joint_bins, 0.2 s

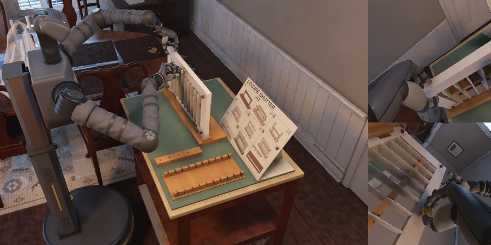R joints 60 36 -67 116 4 -40 -28, 617 -18 289, 100 -1 -4, 1 100 -5, 17, tips 14 31 124, 23 63 125, 6 63 124, -10 43 56, -22 42 51. L joints 106 38 -91 90 72 -76 55, 638 163 319, 2 0 -100, -100 0 -2, 18, tips 15 -23 124, 15 -70 125, 6 -43 74, -10 -40 66, -21 -39 59. Torso joints 733. Base. Camera 47 -1435 1191, 30 72 -63, 92 -39 -1

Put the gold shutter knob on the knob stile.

77 109 167 121 55 158 200 5 128 128 128 128 128 128 128 128 128 128 128 128 128 128 128 128 128 128 128 128 128 128 52 128 128 128 128 128 128 128 128 128 128 128 128 128 128 128 129 128 128 128
